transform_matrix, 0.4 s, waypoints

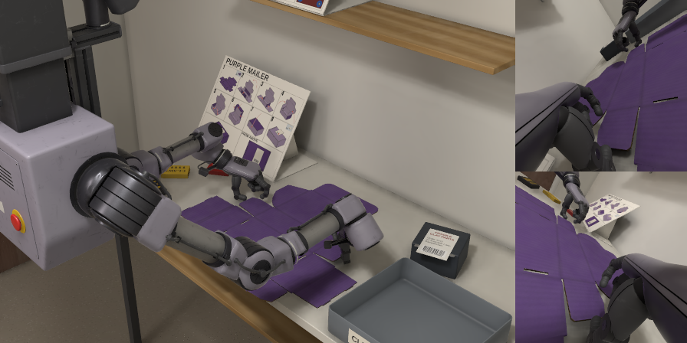R 676 -190 778, 18 23 -96, 57 77 29, 29, tips 15 15 109, 23 74 110, 5 43 74, -11 40 66, -27 38 60. L 687 147 777, 16 -24 -96, -52 80 -29, 29, tips 14 -15 110, 23 -74 109, 5 -43 75, -11 -40 66, -27 -38 59. Base. Camera -499 -1139 1872, 59 64 -50, 73 -69 -2
right matrix: -0.803 0.570 0.176 0.676 0.596 0.769 0.233 -0.190 -0.003 0.291 -0.957 0.778; gripper: 0.029; thumb: 0.015 0.015 0.109; index: 0.023 0.074 0.110; middle: 0.005 0.043 0.074; ring: -0.011 0.040 0.066; little: -0.027 0.038 0.060
left matrix: -0.840 -0.518 0.162 0.687 -0.543 0.804 -0.243 0.147 -0.005 -0.292 -0.957 0.777; gripper: 0.029; thumb: 0.014 -0.015 0.110; index: 0.023 -0.074 0.109; middle: 0.005 -0.043 0.075; ring: -0.011 -0.040 0.066; little: -0.027 -0.038 0.059
base: 0.000 0.000 0.000

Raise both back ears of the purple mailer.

right matrix: -0.799 0.571 0.189 0.675 0.602 0.756 0.257 -0.179 0.004 0.319 -0.948 0.798; gripper: 0.012; thumb: 0.020 0.025 0.107; index: 0.024 0.074 0.110; middle: 0.005 0.044 0.074
left matrix: -0.839 -0.516 0.174 0.686 -0.545 0.794 -0.271 0.136 0.002 -0.322 -0.947 0.798; gripper: 0.013; thumb: 0.019 -0.024 0.107; index: 0.024 -0.073 0.110
